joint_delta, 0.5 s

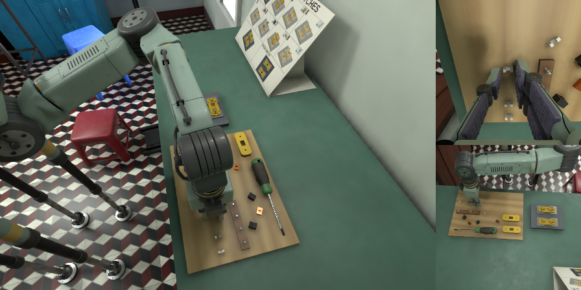R joints -35 104 87 112 -104 -88 7, 647 -175 34, 0 0 -100, 99 11 0, 20. Torso joints 547. Camera 651 -358 552, 5 58 -81, 99 -11 -2

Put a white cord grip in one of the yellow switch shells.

R500500500500500500500489
